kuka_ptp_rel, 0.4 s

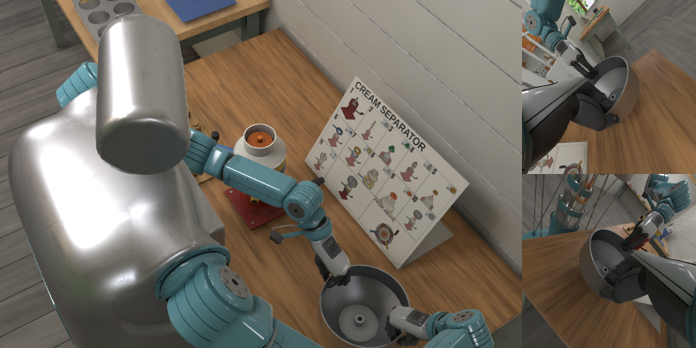R joints 41 44 -49 64 97 -80 -102, 422 -310 114, 0 2 -100, -24 97 2, 0, tips 15 40 124, 21 53 125, 3 54 126. L joints 35 2 -64 80 40 -56 -18, 373 -122 115, 1 -3 -100, -25 97 -3, 0, tips 16 -39 124, 22 -51 126, 5 -51 126. Torso joints 398. Base. Camera -66 -584 1333, 30 53 -80, 86 -50 -1

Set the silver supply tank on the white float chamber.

R: PTP_REL {A1 1.86, A2 0.42, A3 -0.64, A4 16.19, A5 -2.06, A6 0.82, A7 17.03}
L: PTP_REL {A1 0.41, A2 11.94, A3 4.25, A4 18.19, A5 4.95, A6 -8.69, A7 2.58}
L: GRIP(0.3)
